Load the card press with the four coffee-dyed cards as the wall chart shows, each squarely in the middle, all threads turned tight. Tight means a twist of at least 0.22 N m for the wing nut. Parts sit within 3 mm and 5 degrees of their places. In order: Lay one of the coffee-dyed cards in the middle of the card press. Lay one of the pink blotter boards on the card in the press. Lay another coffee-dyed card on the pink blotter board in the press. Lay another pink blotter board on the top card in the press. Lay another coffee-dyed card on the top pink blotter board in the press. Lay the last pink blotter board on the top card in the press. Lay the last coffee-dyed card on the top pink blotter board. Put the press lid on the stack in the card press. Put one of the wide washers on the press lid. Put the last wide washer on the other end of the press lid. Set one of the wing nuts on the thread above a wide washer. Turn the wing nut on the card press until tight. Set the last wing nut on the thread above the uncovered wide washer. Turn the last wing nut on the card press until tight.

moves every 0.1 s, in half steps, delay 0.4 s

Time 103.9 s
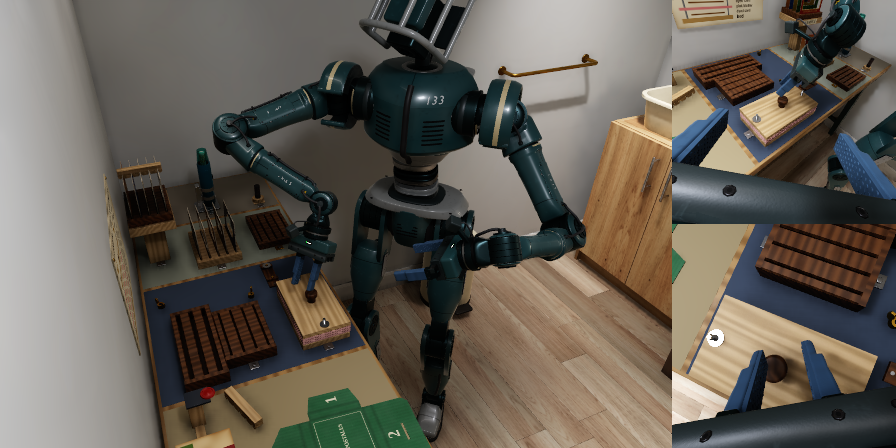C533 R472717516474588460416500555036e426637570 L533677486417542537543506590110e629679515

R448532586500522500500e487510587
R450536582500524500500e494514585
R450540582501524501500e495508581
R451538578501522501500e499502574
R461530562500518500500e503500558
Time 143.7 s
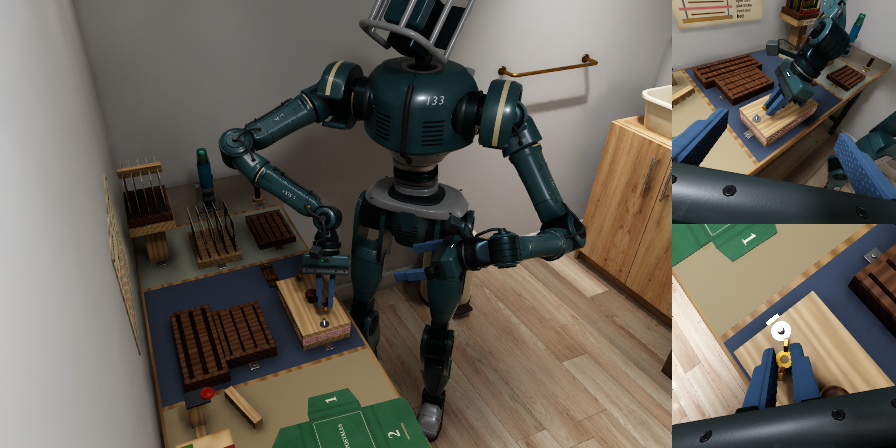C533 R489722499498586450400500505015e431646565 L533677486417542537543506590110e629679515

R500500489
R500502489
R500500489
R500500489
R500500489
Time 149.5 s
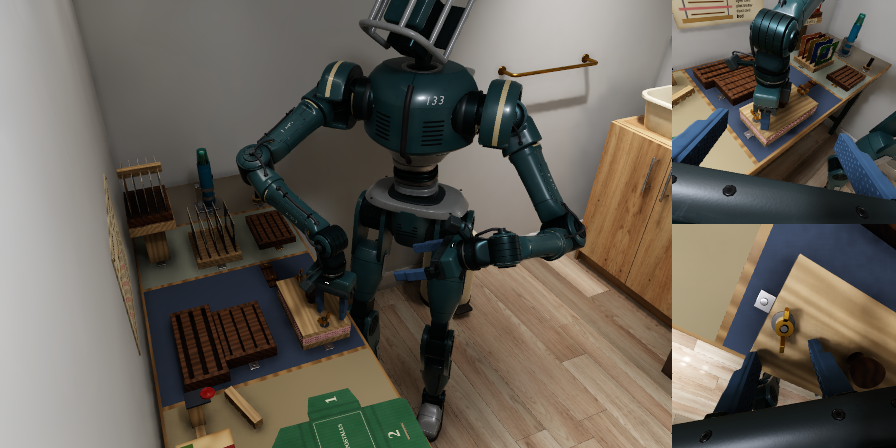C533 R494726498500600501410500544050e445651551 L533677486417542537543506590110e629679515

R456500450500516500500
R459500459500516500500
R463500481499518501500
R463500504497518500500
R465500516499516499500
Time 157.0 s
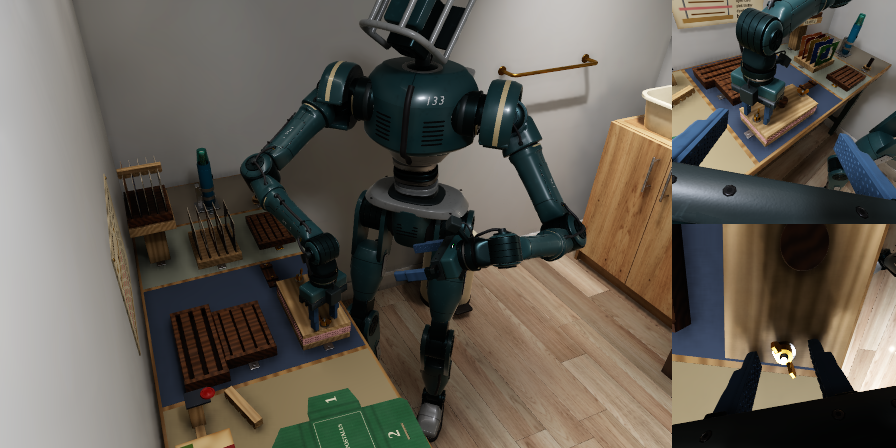C533 R488727492501600500572500569050e446658554 L533678486417542537543506590110e629679515

hold
hold
hold
R500500500500508500500
R500500500500546500500
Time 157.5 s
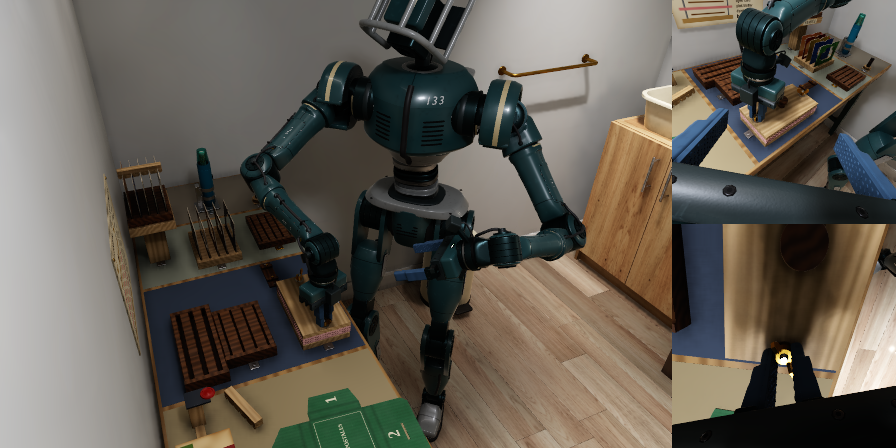C533 R488727492501600500572500569015e446658554 L533677486417542537543506590110e629679515

R500500500500584500500e504508501
R500500500500602500500
R500500500499602501500
R500500500499584501500
R500500500500564500500
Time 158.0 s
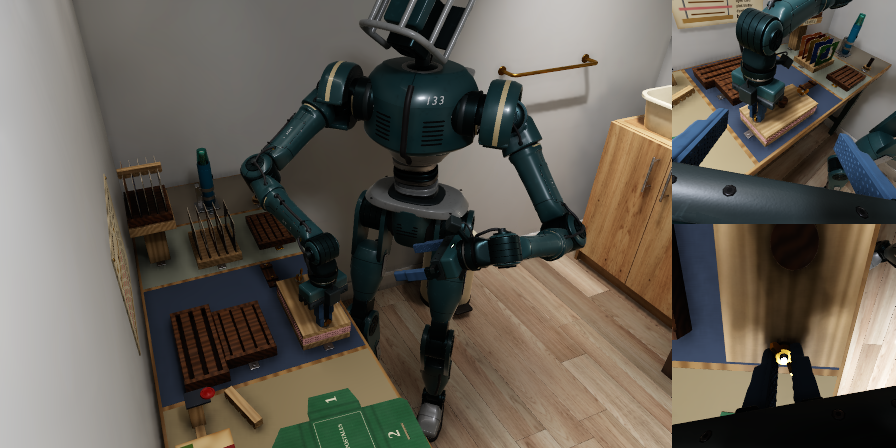C533 R488727492501600500582500558015e446659554 L533677486417542537543506590110e629679515

R500500500500554500500
R500500500500552500500
R500500500500552500500
R500500500500554500500e501504501
R500500500500554500500
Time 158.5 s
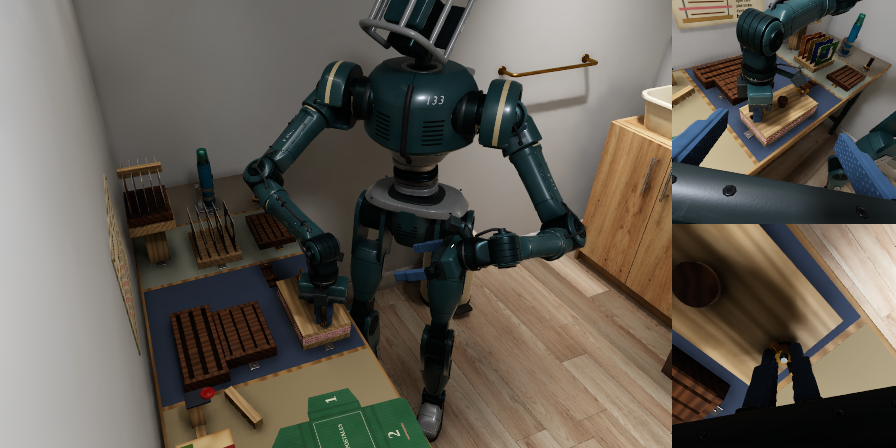C533 R488727492500600499598500480015e448663556 L533678486417542537543506590110e629679515

R500500500500552500500
R500500500499554501500
R500500500499554501500
R500500500500552500500
R500500500500550500500
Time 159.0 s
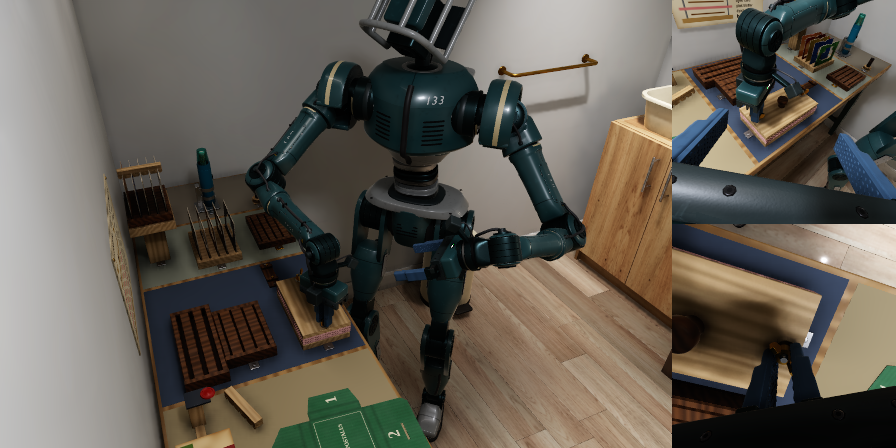C533 R488727492500600500576500435015e449665556 L533678486417542537543506590110e629679515

R500500500500540500500
R500500500500528500500
R500500500500522500500
R500500500500496500500
hold
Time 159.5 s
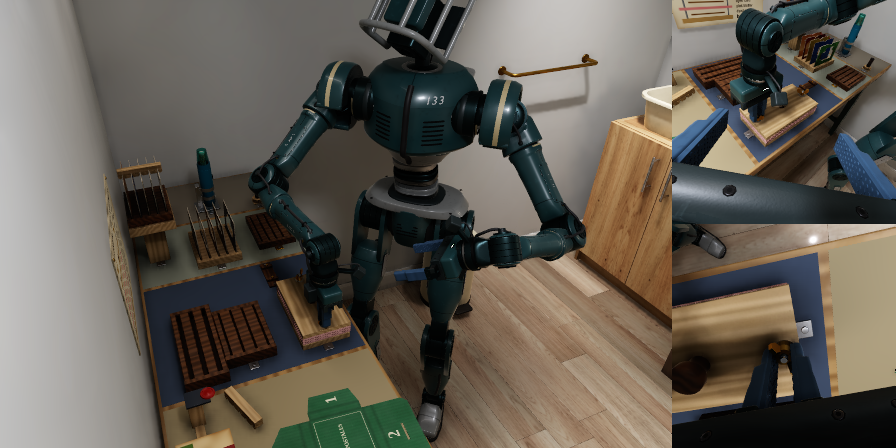C533 R488727492500600500538500407015e451668557 L533677486417542537543506590110e629679515

hold
hold
hold
R500500500500498500540
R500500500500498500540
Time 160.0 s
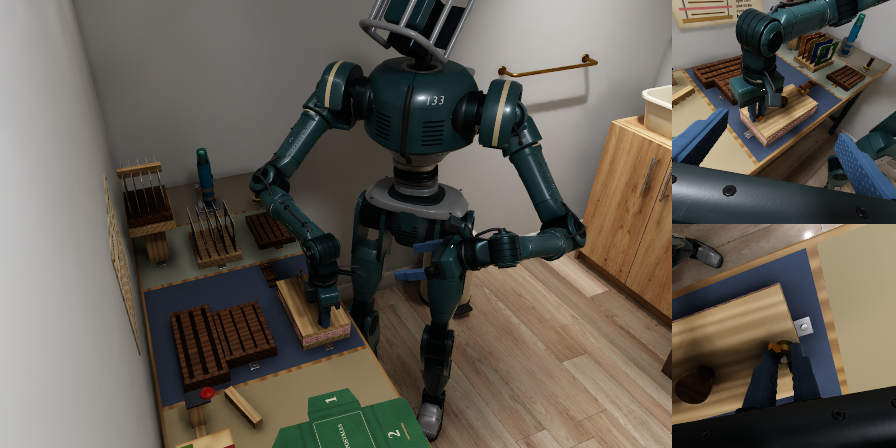C533 R488727492500600500530500405015e451669558 L533677486417542537543506590110e629679515

R500500500500500500540
R500500500500500500534
hold
hold
hold
hold
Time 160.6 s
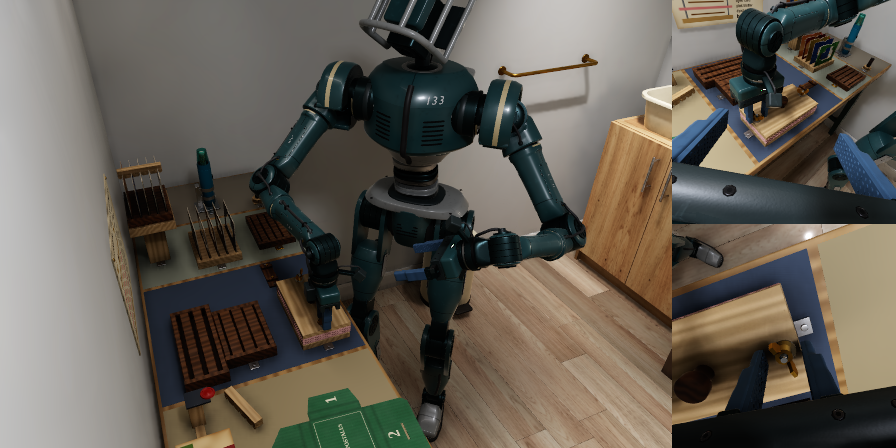C533 R488727492500600500530500405040e451669558 L533677486417542537543506590110e629679515

R500496500
R500486500
R500472500
R500454503496500502500
R502442510489500500500
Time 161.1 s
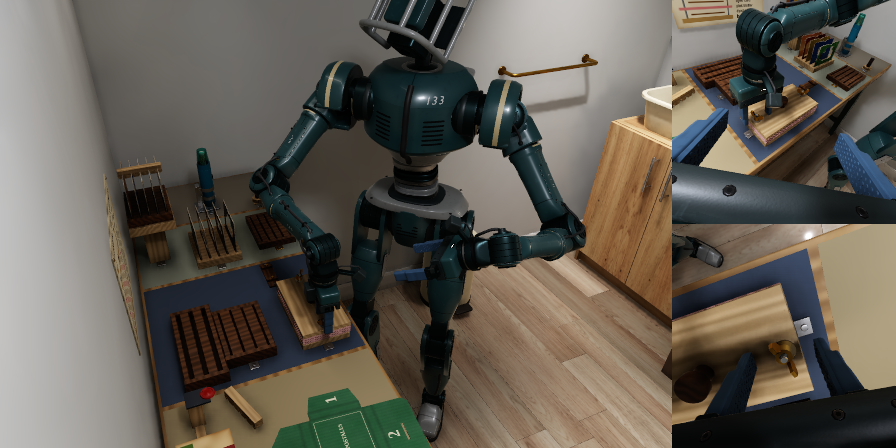C533 R488727492500600500531500405060e451669558 L533677486417542537543506590110e629679515

R502440518479500499500
R501442525472500501500
R501440531468500502500e453490546
R501440531465500502500
R502440530465500502500
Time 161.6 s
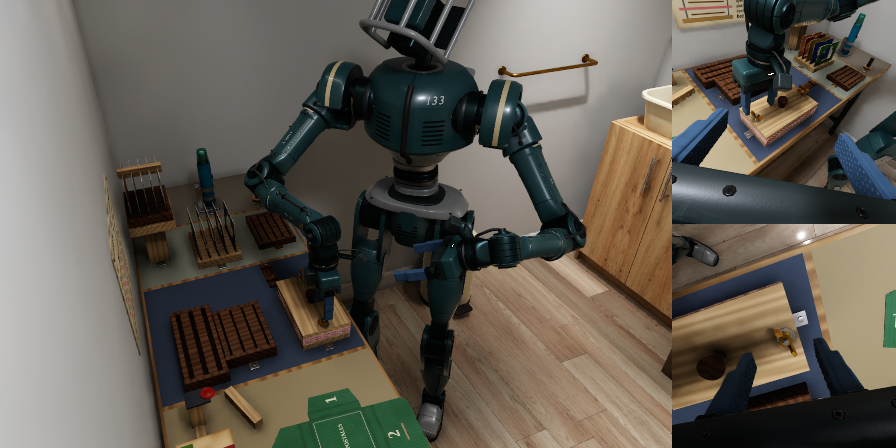C533 R488716493499600493531494405060e448666559 L533677486417542537543506590110e629679515

R504446528468500502500
R503460523476500502500
R502472513484500499500
R500486506493500499500
hold
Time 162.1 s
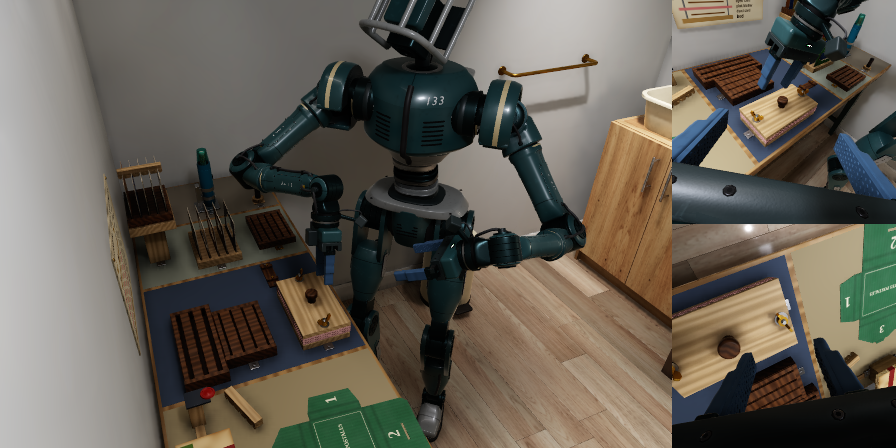C533 R489700502498592462531465412060e436664571 L533677486417542537543506590110e629680515

hold
hold
hold
hold
hold
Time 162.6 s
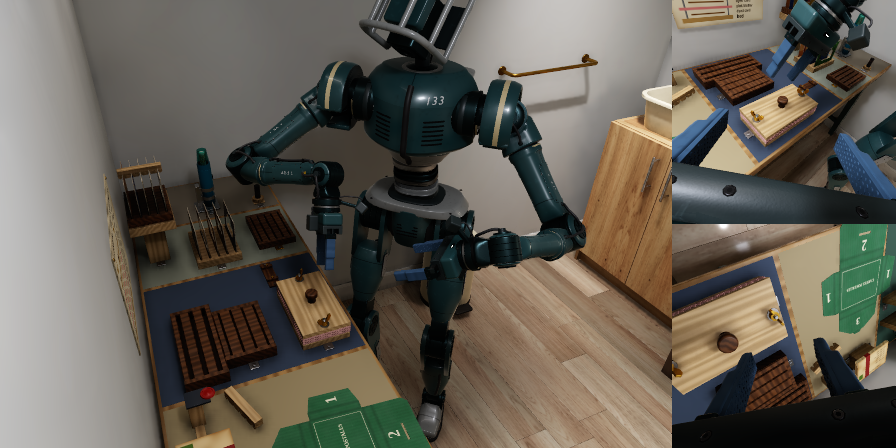C533 R489695505498588453531456416060e433664576 L533677486417542537543506590110e629680515

hold
hold
hold
hold
hold
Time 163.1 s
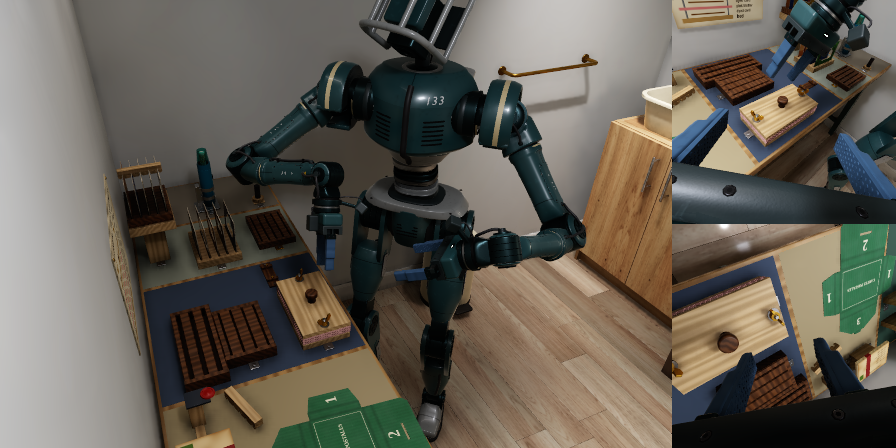C533 R489695505498588453531456416060e433664576 L533677486417542537543506590110e629680515

done
